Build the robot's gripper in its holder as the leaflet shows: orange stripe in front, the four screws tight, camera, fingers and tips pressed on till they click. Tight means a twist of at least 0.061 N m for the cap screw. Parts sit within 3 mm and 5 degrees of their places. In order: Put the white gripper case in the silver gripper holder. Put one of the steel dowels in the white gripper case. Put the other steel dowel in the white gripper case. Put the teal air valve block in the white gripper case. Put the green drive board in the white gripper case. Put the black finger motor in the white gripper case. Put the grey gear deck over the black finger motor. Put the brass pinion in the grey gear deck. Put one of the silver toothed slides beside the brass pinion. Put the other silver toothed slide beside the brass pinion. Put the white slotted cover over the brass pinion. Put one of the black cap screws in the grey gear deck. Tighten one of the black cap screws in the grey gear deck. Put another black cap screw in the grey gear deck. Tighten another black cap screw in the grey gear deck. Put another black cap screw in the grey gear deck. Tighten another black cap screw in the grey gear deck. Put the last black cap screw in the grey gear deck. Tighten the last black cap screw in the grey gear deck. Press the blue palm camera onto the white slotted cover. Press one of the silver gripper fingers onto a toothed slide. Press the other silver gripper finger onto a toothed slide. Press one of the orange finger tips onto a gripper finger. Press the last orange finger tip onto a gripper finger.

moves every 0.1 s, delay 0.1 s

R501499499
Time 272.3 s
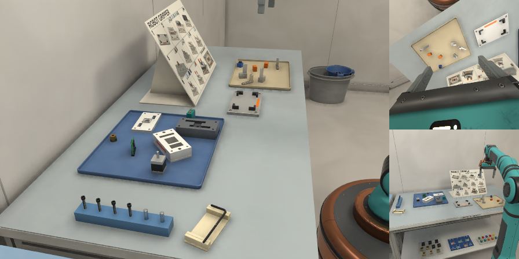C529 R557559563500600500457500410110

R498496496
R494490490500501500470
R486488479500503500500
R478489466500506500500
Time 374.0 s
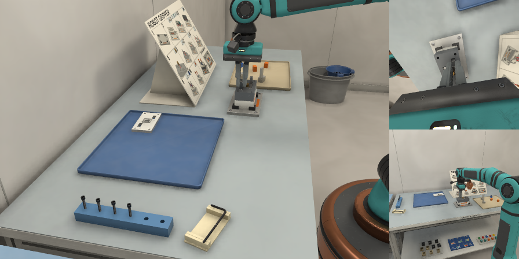C529 R533606509500600500402500522008

R501500500500500500509
hold
R501495500
R502489500
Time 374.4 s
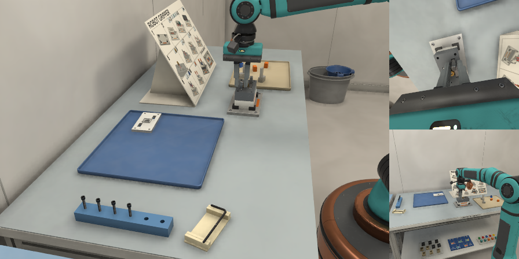C529 R533606509500600500402500522017

R501478500500499500500
R499468499500496500500
R494465496500487500500
R490470491500475500540
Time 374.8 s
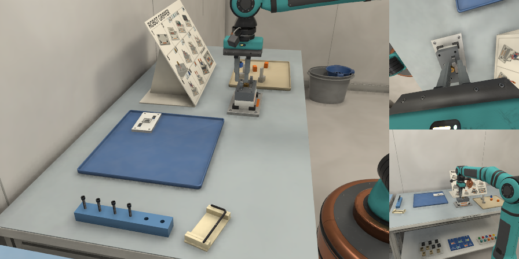C529 R533600509500600500402500521017

R483481486500462500540
R477491482500450500540
R472497480500443500531
R468499480500439500500
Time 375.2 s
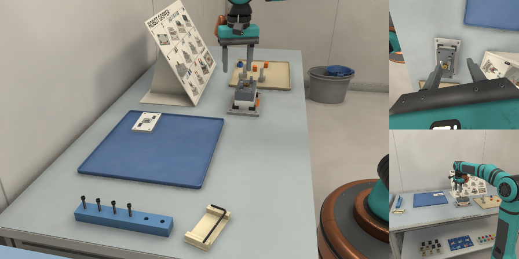C529 R527592505501600500402501481067

R465499480500437501500
R462498481499437501500
R459498481499437501500
R455499483499437500500
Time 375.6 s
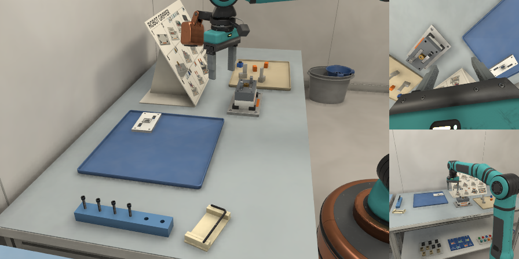C529 R515592497500600501442501418080

R451501484500437500500
R447502485500437500500
R444508486500437500500
R440517487499437500500
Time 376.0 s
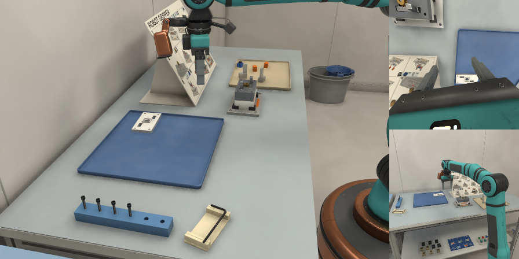C529 R498592491501600501515501401080

R438529488499438500500
R437540489499439500500
R443544490499446501500
R452543492499455501500
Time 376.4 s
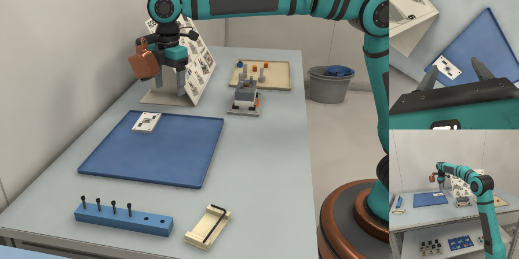C529 R477601485500600501579500439080

R467533495500468501500
R481522497500481500500
R492512498500491500500
hold
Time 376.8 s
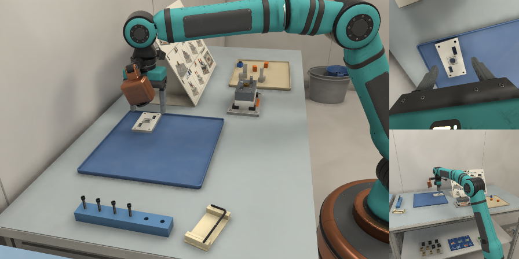C529 R463615482500600500598500480080

R500500500
hold
hold
R501499501
R501501501
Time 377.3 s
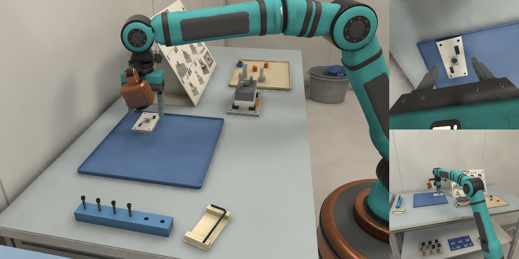C529 R462616482500600500598500483080

R501505500500499501500
R501511500
R501514500
R501514500
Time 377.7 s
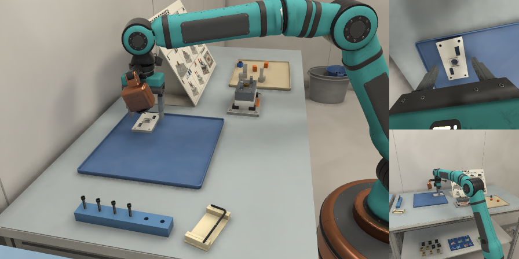C529 R462618482500600500599500483080

R501510500
R502505500
R501501501500500500460
R501499501500500500460
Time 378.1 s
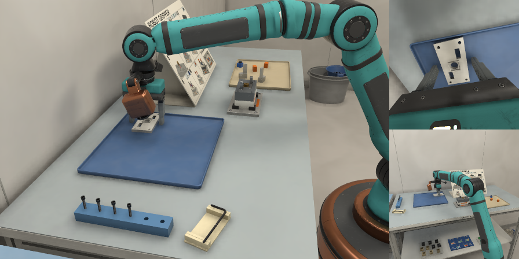C529 R462623482500600500599500483080

R501498501500500500460
R501499500500500500460
R501499500500500500490
R501499500500500500490
R501499500500500500490
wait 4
R502493501
R503486501
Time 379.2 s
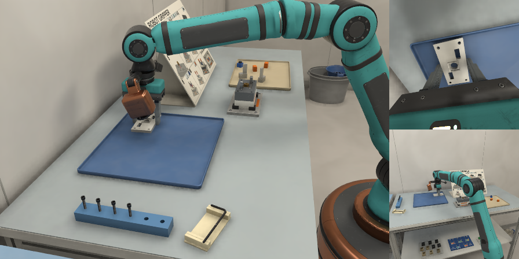C529 R461623482500600500599500483057

R507471503
R514458505
R528444511
R542439516500501500500
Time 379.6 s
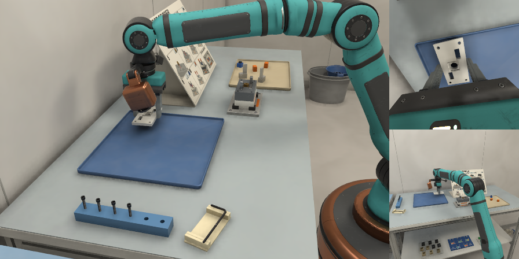C529 R463616483500600500599500483057

R556444522
R566454525500502500500
R571470527
R573482528
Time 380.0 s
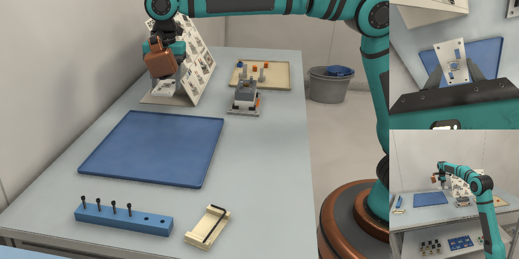C529 R480597490499600500598501482057

R572492528500501499500
R572496528500501499500
R572498528500502500500
R572498528
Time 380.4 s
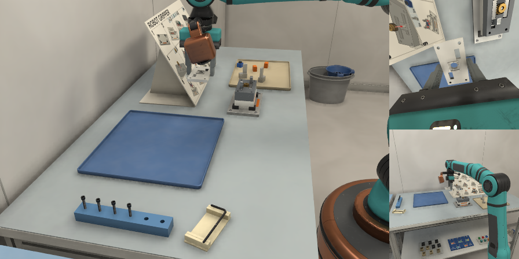C529 R504592501500600500598500481057

R569499527
R563500524500501499500
R550506519
R536512514
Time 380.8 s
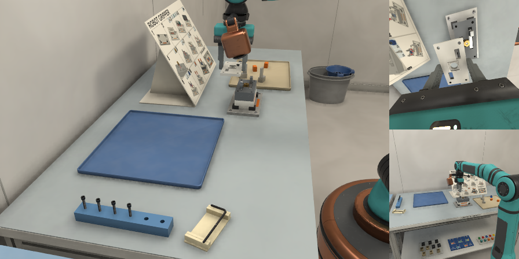C529 R528593511499600500598501480057

R520514508
R510513504
hold
R501503500
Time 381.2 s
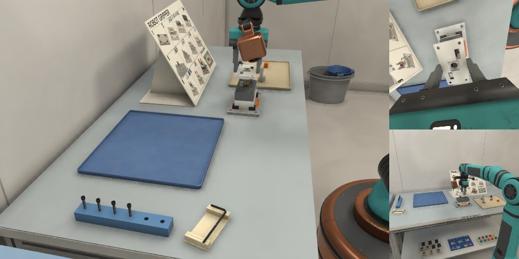C529 R537597515500600500598500479057

hold
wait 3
R501501500501501500500
R501503499
R501505499
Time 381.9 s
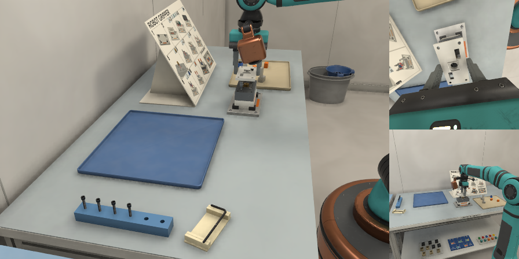C529 R537598515500600500598500479057

R501505499
R502505500
R502505500
R501505500
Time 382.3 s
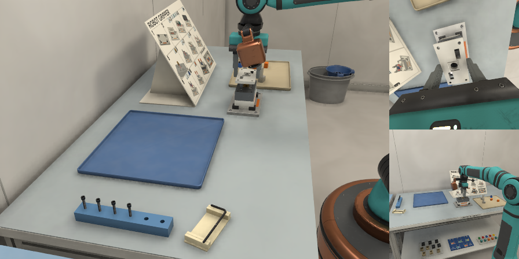C529 R537601515500600501598500478057

R501505500
R501506500
R501506500
R501506500
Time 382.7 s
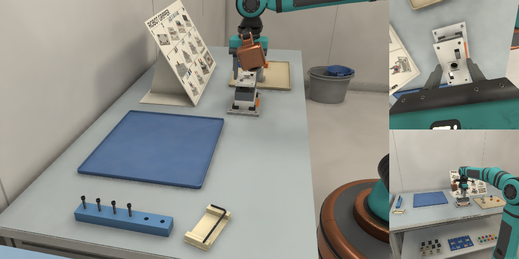C529 R537603515500600501598500478057

R501505500
R501505500
R501505500
R501505500
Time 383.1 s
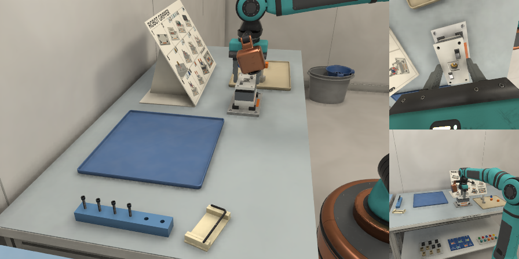C529 R537605515500600501598500478057

R501505500
hold
R501501500
hold
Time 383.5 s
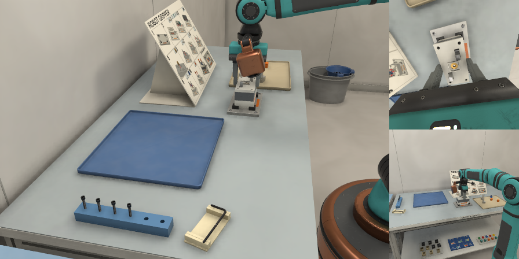C529 R537607515500600501598500478057

hold
R501500500500500500514
R501500500500500500509
hold
hold
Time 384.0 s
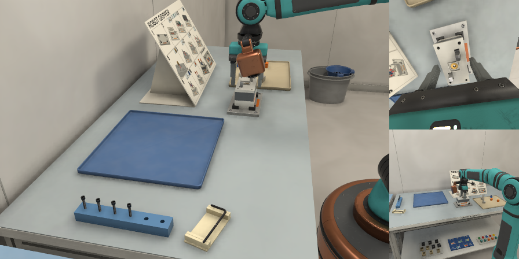C529 R537608515500600500598500478071

hold
hold
hold
hold
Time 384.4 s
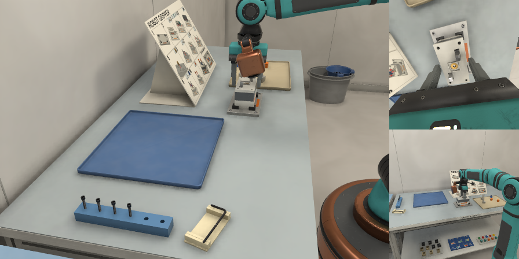C529 R537608515500600500598500478066

R501495500
R501490500
R500483497
R497477491500499500500
R490478480500497500500
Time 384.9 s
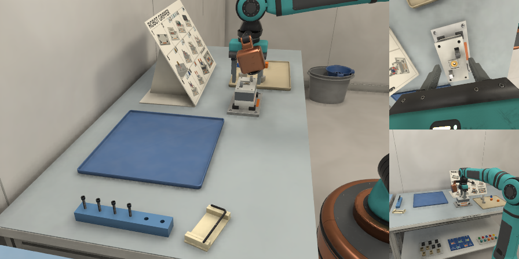C529 R537604514500600500598500478066

R482485466500494500500
R473493452500492500464
R466498440500490500500
R462499432500489500500
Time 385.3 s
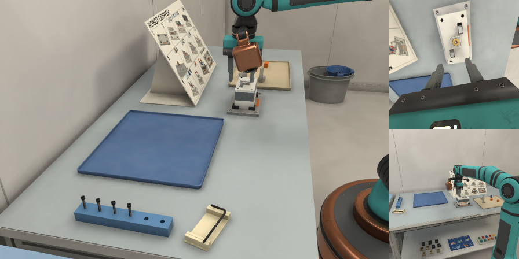C529 R532600504500600501599500484052

R460499428500488500500
R460499427500488501500
R460499428499488501500
R460499428499488501500
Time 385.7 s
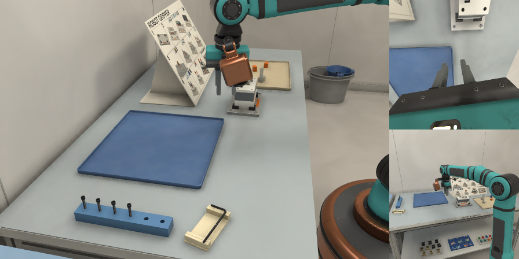C529 R517600476500600502600500499030

R460499428499488500500
R460499428499488500500
R460499428499488500500
R460499429499488500500
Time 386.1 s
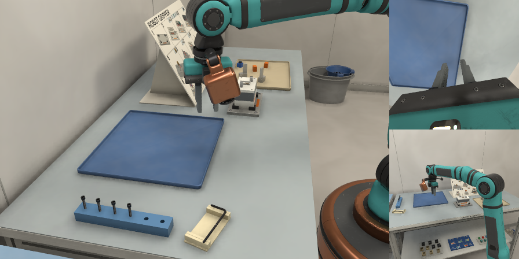C529 R506600454500600501599500512030

R460499428499488500500
R460500428499488500500
R460499428499488501500
R460499429499488501500
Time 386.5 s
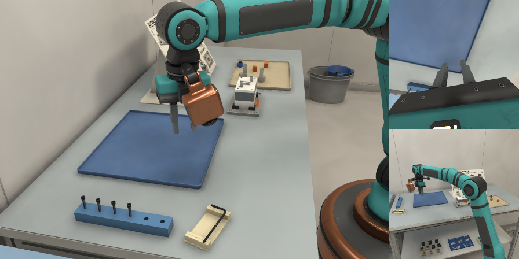C529 R490600425500600501596499528030

R460499429500488501500
R460501430500488500500
R461503430500488500500
R465508437499489500500
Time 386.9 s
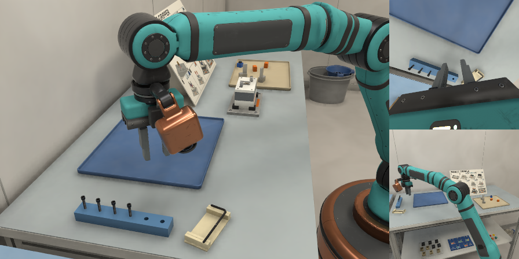C529 R477600399500600501591500542030

R471516448499491500500
R480520463499494500500
R488518478
R495511490500498501500
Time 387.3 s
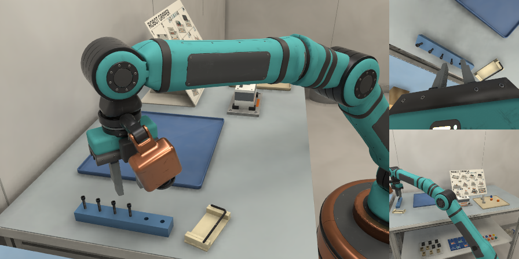C529 R468606381500600501586499551030

hold
hold
R501499500
hold
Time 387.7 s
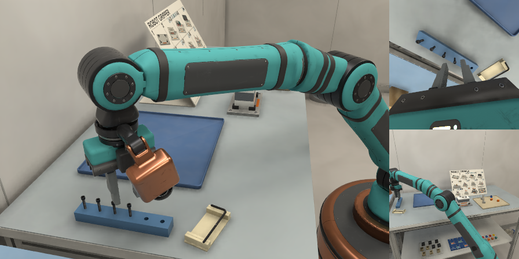C529 R467608379500600501585500552030

hold
R502500500499500500500
R503502499
R503506499
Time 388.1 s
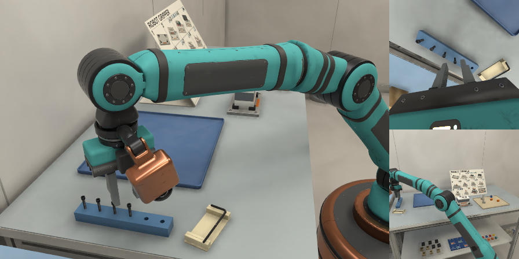C529 R467609379500600500585500552030

R503509499
R502509500
R502506500
R501502500
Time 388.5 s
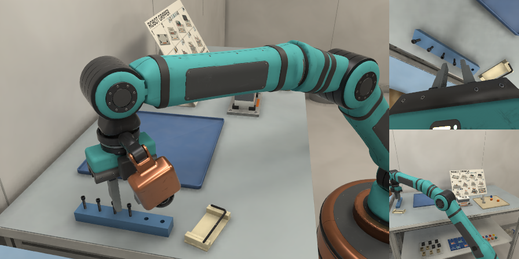C529 R467612379500600500585500552030

R501500500500500500470
hold
hold
hold
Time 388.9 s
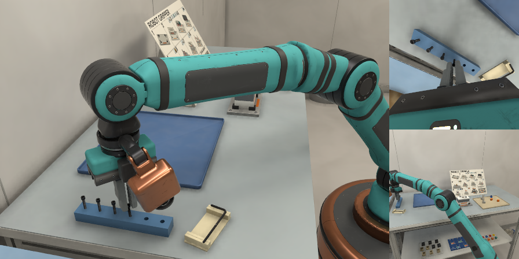C529 R467613379500600500585500552007

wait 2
R502492501
R502485501
R502471501
R501459501
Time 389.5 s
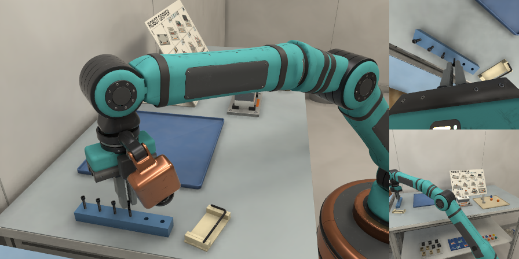C529 R467610379500600500585500552007

R501447501
R503443503
R508449512500501500500
R514461522500502500500
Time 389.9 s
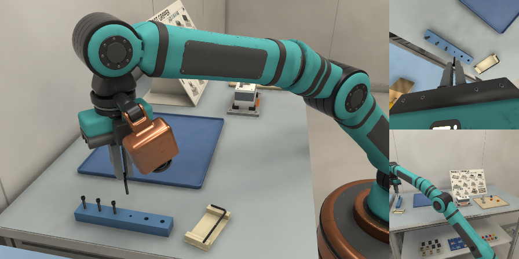C529 R467595379500600500585500552007

R521475535500504500500
R526486543500505500500
R530494552500506500500
R534497561500506500500
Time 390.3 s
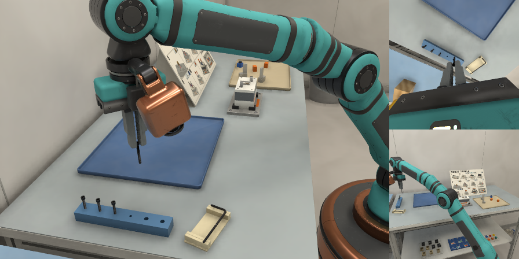C529 R473585392500600500588500548007

R539498569500507500500
R542497574500507500500
R542498574500508500500
R542498574500508500500
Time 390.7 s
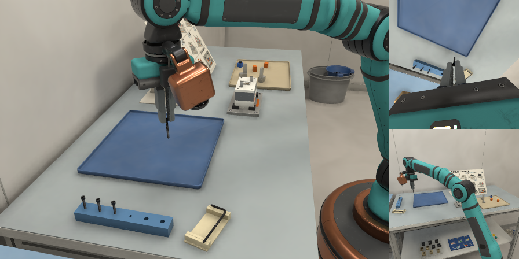C529 R485585416500600500591500541007

R541498574500508500500
R542498574501508500500
R542498574501508500500
R542498574501508500500
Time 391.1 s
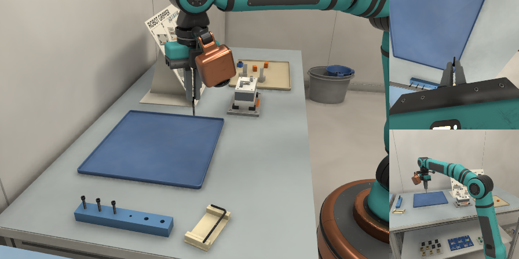C529 R499585442500600499595500531007

R541498574500508500500
R541498574500508500500
R541498573501508500500
R542498574501508500500
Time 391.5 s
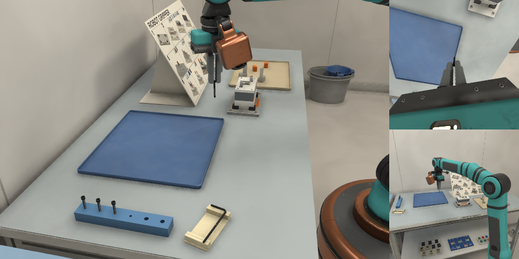C529 R512585468500600499598500522007

R541498572501507500500
R538498569501507500500
R533501559501506500500
R525507546501505499500
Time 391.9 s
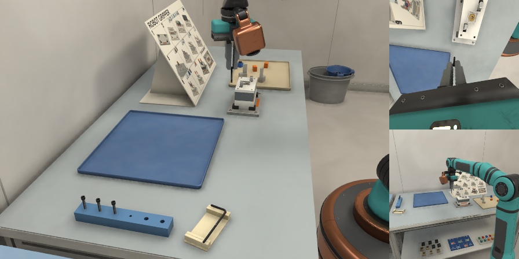C529 R525585494500600499599501513007

R517512530
R509514516
R504511506501501500500
hold
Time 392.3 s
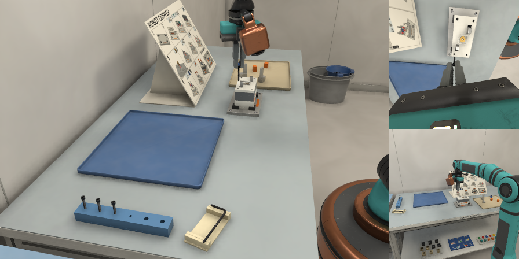C529 R530589504501600500600500510007

R501501500
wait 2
R501500500
R501502500500500501500
R501504500500500502500
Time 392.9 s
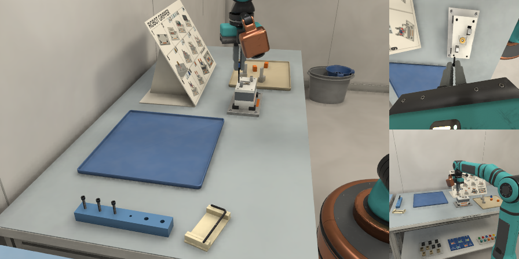C529 R530591504500600500600500509007

R501505500
R501505500500500502500
R500506500500500502500
R500506500500500503500
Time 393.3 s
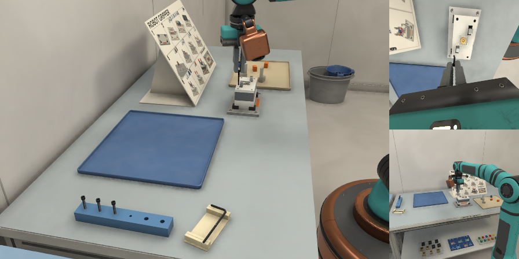C529 R530593504499600500600501509007

R501506500
R502505500
R502505501
R501505501
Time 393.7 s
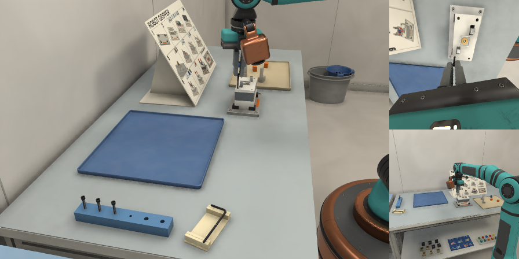C529 R530595504496600500599504509007

R501506500
R501506500
R502506500
R502505500
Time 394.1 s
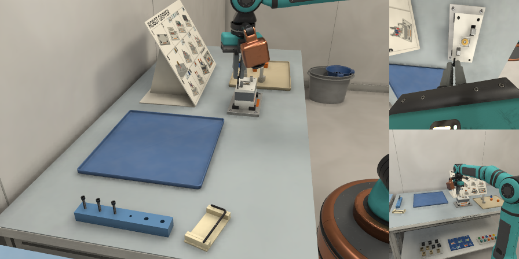C529 R530598504496600500599504509007

R502505500
R501506500
R501506500
R501506500
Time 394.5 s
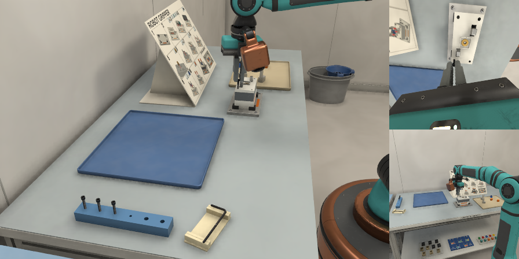C529 R530600504496600500599504509007

R501505500
R501505500
R501505500
R502506500
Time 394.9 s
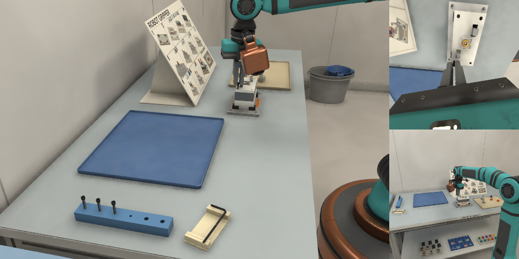C529 R530602504496600500599504509007

R502506500
R502505500
hold
hold
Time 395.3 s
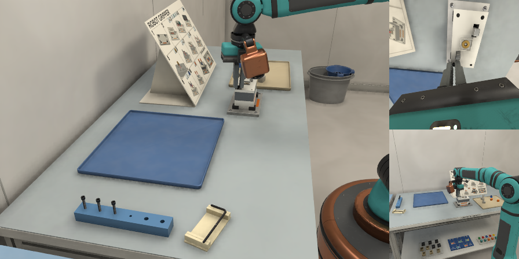C529 R530605504496600500599504509007

R501499501500522500500
R500499501500545500500
R500499501500563499500
R500499501500566500500
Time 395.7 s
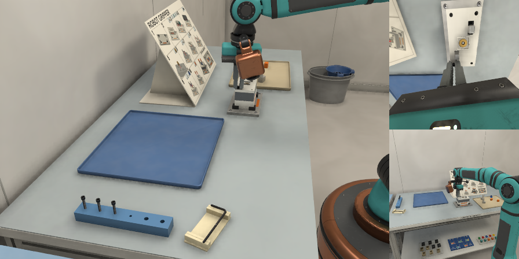C529 R530605504496600501599504487007

R501499501500567500500
R501499501500567501500
R501499501500567500500
R501499501500567500500
